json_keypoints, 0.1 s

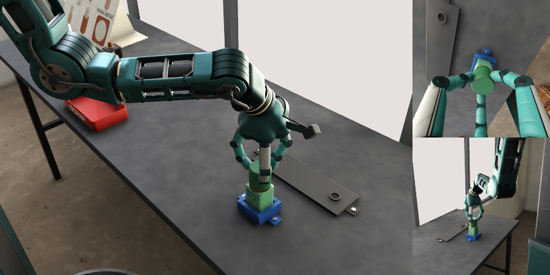R 480 -139 118, 0 0 -100, -99 -15 0, 38, tips 0 -23 152, 25 14 151, -25 15 151. Base. Camera 206 -698 667, 23 77 -60, 94 -33 -6
{"arm": {"points": [481.0, -139.3, 237.6, 508.9, -134.8, 117.5, 452.0, -143.7, 117.7], "thumb": [0.0, -23.4, 151.5], "index": [24.8, 14.3, 151.2], "middle": [-25.3, 14.6, 151.4]}, "base": [0.0, 0.0, 0.000]}

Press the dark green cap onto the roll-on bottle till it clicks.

{"arm": {"points": [481.5, -139.5, 238.0, 502.0, -136.1, 117.9, 459.8, -142.6, 118.1], "thumb": [0.0, -3.7, 141.9], "index": [-0.3, -0.8, 138.1], "middle": [0.7, -0.4, 138.3]}, "base": [-0.1, 0.0, 0.000]}
